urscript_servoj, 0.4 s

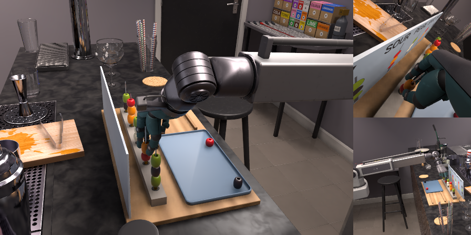R joints 15 94 270 -36 -82 85, 803 -309 80, 14 -2 -99, -10 -99 0, 16, tips 14 31 123, 24 63 123, 6 63 123, -8 29 66, -18 31 59. Torso joints 699. Base. Camera 1088 220 471, -50 -73 -47, -84 55 4
servoj([0.2618, 1.6460, 0.270, -0.6238, -1.4234, 1.4820])
rq_move(210)
set_thumb([0.014, 0.031, 0.123])
set_index([0.024, 0.063, 0.123])
set_middle([0.006, 0.063, 0.123])
set_ring([-0.008, 0.029, 0.066])
set_little([-0.018, 0.031, 0.059])
set_torso([0.699])
set_base([0.000, 0.000, 0.0000])

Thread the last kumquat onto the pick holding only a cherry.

rq_move(189)
set_thumb([0.014, 0.027, 0.123])
set_index([0.024, 0.068, 0.123])
set_middle([0.006, 0.068, 0.123])
set_ring([-0.008, 0.029, 0.068])
set_little([-0.018, 0.031, 0.060])
set_base([0.000, 0.000, -0.0001])
